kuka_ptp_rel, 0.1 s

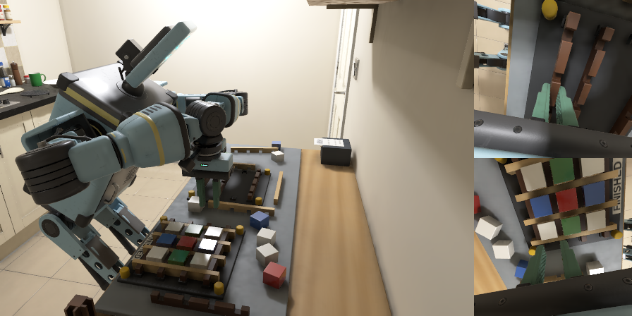R joints 145 58 -98 109 -75 97 -39, 474 -302 993, 1 -1 -100, -100 -1 -1, 24. L joints 122 14 -82 114 94 -99 11, 379 1 918, 0 2 -100, 100 1 0, 11. Torso joints 344. Base. Camera 691 -970 1406, -20 90 -39, 98 22 0

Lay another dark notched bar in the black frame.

L: PTP_REL {A1 -0.05, A2 -0.07, A3 -0.07, A4 0.08, A5 -0.08, A6 0.05, A7 0.14}
L: GRIP(0.1)
